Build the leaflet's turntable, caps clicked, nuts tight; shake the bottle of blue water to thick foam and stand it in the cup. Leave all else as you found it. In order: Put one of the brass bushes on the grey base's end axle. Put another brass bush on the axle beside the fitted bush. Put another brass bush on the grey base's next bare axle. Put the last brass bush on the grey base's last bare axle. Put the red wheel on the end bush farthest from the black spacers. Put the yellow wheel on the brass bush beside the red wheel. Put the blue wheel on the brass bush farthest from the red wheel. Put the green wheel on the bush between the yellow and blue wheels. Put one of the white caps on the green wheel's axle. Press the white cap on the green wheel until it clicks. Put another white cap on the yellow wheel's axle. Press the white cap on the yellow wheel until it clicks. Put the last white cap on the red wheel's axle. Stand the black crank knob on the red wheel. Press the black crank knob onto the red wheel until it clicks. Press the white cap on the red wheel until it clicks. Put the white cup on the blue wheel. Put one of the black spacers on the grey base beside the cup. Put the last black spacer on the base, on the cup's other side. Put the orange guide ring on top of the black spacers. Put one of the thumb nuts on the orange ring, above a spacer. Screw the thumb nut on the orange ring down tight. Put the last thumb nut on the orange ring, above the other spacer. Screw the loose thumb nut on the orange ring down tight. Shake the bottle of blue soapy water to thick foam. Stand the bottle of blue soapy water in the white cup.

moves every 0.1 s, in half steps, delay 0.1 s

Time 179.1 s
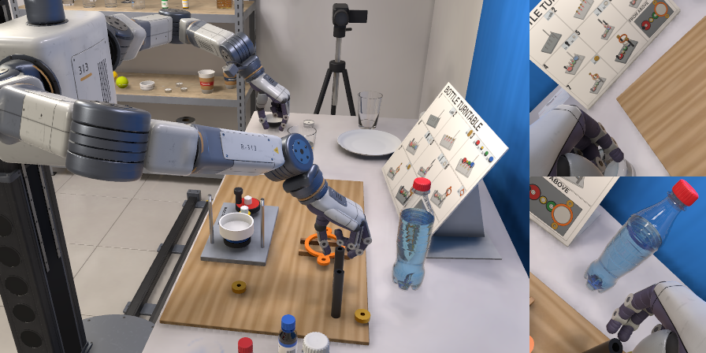C528 R536643454500600500600500496030t515525625i523569625m506569625r490540566l478539560e451565405 L508631581500600500404500529014t515474624i515432626m506457574r491460566l479461559e435581655

hold
R500502500
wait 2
Rt500506500i500496500m500496500
hold
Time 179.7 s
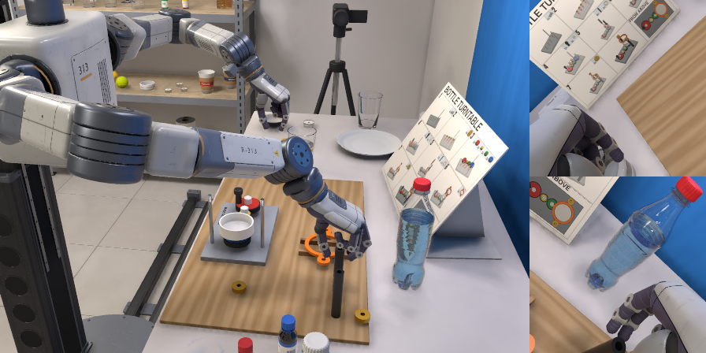C528 R536644454500600500600500496030t515525625i523569625m506569625r490540566l478539560e452566405 L508631581500600500404500529014t515474624i515432626m506457574r491460566l479461559e435581655

Rt500506500i500496500m500496500
Rt500505500i500496500m500496500
Rt500505500i500496500m500496500
Rt500505500i500496500m500496500
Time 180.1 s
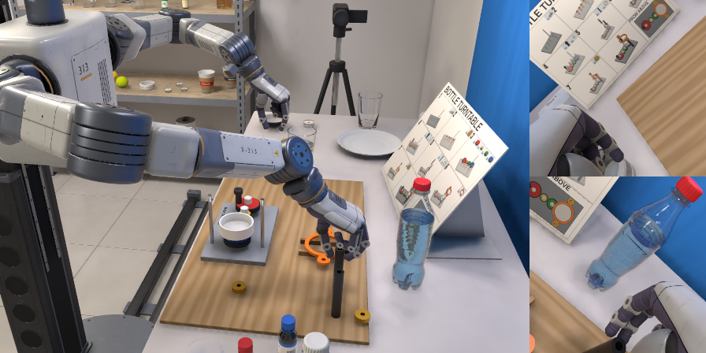C528 R536644454500600500600500496018t515531625i523564625m506564625r490540566l478539560e452566405 L508631581500600500404500529014t515474624i515432626m506457574r491460566l479461559e435581655

Rt500505500i500496500m500495500
Rt500500499i501500500m500498500
Rt500506498i500498499m500498499l501500499
Rt501512496i499496499m500497498r500500497l501500497
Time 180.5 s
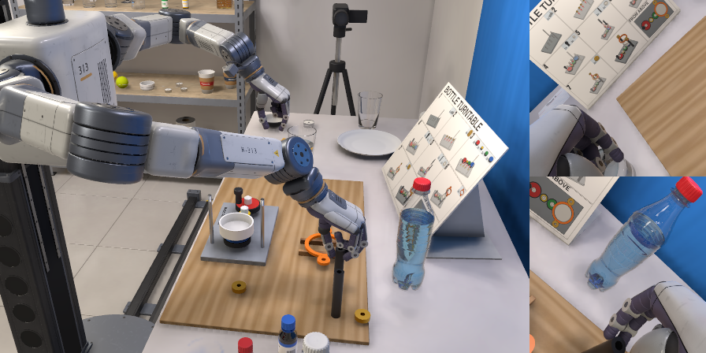C528 R536644454500600500600500496012t515534625i524561626m506561626r490540566l478539560e452566405 L508631581500600500404500529014t515474624i515432626m506457574r491460566l479461559e435581655

R500496500i499496499
R498472501t500510497i499495499m500496498r500500497
R498444504r500500497l501500497
R488416514m500495498r500500497e485456493
